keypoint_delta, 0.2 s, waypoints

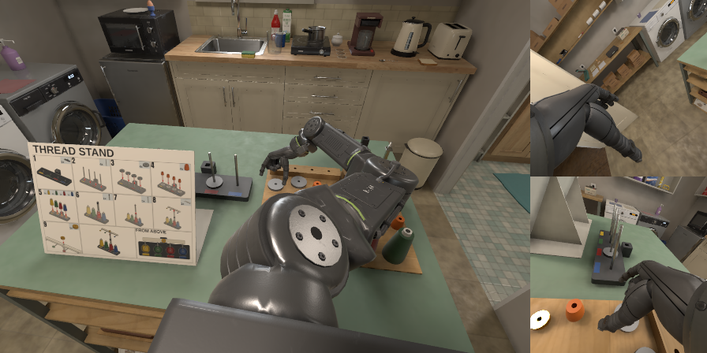R 25 537 590, -23 90 -36, -85 0 53, 49, tips 13 -2 104, 13 81 106, 5 36 62, -8 33 55, -18 33 50. L -417 148 -172, 0 100 0, 99 0 -17, 81, tips 13 10 103, 18 -89 104, 3 -90 105, -11 -90 102, -24 -88 86. Base. Head -80 42. Camera 616, 0 67 74, 100 0 0

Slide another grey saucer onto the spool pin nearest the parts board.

R559502460494498497496498501t500500500i500500500m500500500r500500500l500500500 L501500500499500499499500499 B500500500
